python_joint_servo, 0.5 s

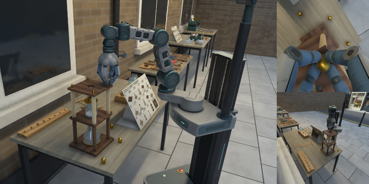R joints 46 -47 13 78 2 89 -53, 556 -116 402, 0 0 -100, 61 79 0, 18, tips 0 -17 157, 18 0 157, 0 19 157, -19 0 157. Torso joints 594. Base. Camera 895 1017 835, -39 -84 -39, -92 40 6
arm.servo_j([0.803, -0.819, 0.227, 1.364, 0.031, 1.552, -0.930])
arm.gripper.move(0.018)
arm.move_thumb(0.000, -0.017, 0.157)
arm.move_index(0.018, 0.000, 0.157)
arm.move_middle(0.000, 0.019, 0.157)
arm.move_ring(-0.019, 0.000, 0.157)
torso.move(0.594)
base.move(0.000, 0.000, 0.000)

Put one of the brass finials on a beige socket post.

arm.servo_j([0.793, -0.795, 0.221, 1.388, -0.008, 1.534, -0.903])
arm.gripper.move(0.017)
arm.move_thumb(0.000, -0.018, 0.157)
arm.move_index(0.019, 0.000, 0.157)
arm.move_middle(0.000, 0.020, 0.157)
arm.move_ring(-0.020, 0.000, 0.157)
